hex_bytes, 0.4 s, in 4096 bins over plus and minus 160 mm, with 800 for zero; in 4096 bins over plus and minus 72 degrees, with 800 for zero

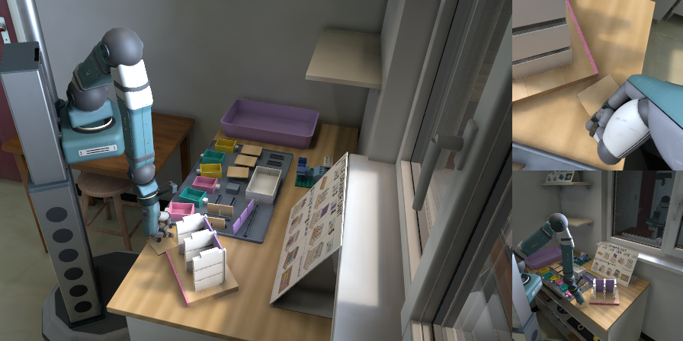R -229 937 994, 49 80 35, -36 55 -76, 0, tips 21 44 80, 18 46 124, 6 43 73. Base. Camera 948, 3 56 83, 100 -5 0

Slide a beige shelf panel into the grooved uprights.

8067FD7EC7E17C66FCFFF8008008007F480D80080180980D800800800
